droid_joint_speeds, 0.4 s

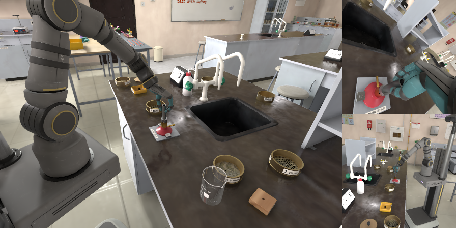R joints -12 13 -6 119 -47 51 110, 449 -60 120, 0 0 -100, 30 -95 0, 12, tips 12 26 104, 20 50 104, 5 50 104. Torso joints 571. Camera -62 -490 503, 68 52 -52, 62 -78 2

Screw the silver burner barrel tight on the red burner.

[0.09, 0.64, -0.06, -0.96, 0.84, 1.13, 1.00, 1.00, -0.001, 0.003, -0.001, -0.002, 0.003, 0.003, 0.000, 0.002, 0.003, -0.003]
